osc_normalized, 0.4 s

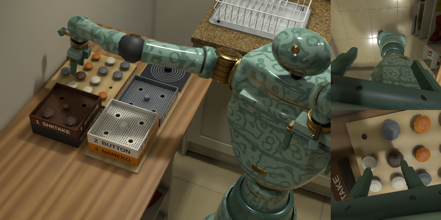R 224 -803 90, 5 -14 -99, -94 -33 0, 57. L 308 162 377, 0 0 -100, 0 -100 0, 110. Base. Camera 1183 330 1327, -57 -41 -71, -62 78 5

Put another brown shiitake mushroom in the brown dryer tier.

[-0.116, -0.048, -0.096, 0.007, 0.000, -0.048, -0.04, 0.000, 0.000, 0.000, 0.000, 0.000, 0.000, -1.00, 0.000, 0.000, 0.000]
